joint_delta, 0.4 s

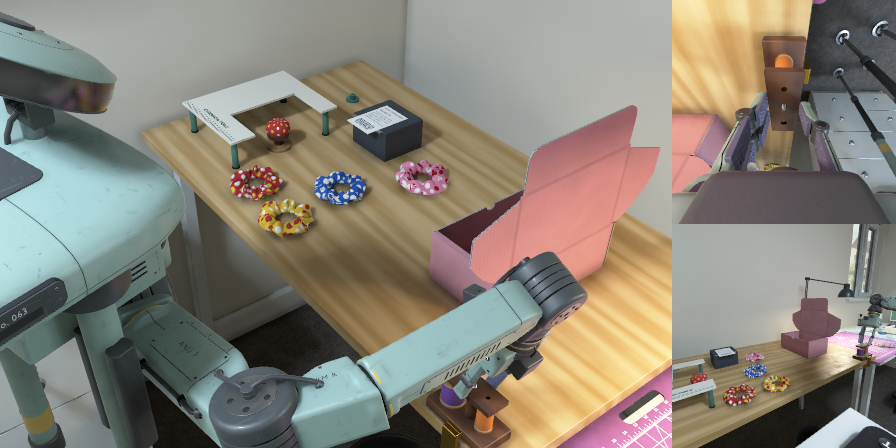R joints 110 101 -82 87 -59 100 -93, 479 -425 100, 10 33 -94, -96 26 0, 39. Torso joints 578. Base. Camera -229 -747 943, 62 50 -60, 63 -78 -1

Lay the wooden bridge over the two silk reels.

R501494496505495494500491 B500500500
